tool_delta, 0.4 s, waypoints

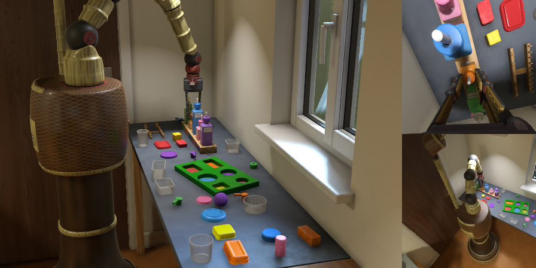R -40 749 2560, 0 100 0, -100 0 -2, 31. Camera 1633, 0 32 95, 100 0 0

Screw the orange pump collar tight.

R502501500500500603493
